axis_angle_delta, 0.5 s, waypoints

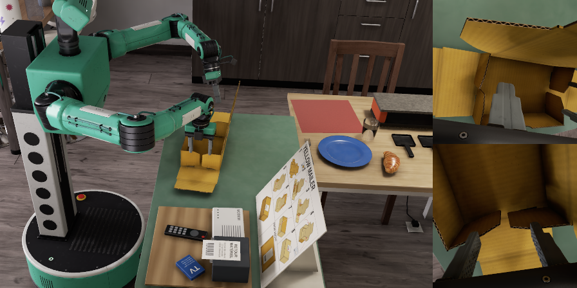R 563 -116 87, 2 1 -100, 100 -9 2, 63. L 605 115 179, 27 -36 -89, -6 -93 36, 0. Base. Camera 731 -1631 1208, -6 81 -58, 99 10 4

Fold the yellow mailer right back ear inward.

right position: 0.0 -0.1 -1.6; rotation: -0.21 0.96 -0.18 1.6; gripper: 6.5
left position: -2.2 11.0 -2.7; rotation: -0.67 0.67 -0.31 16.6; gripper: 0.0
base: 0.0 0.0 0.0
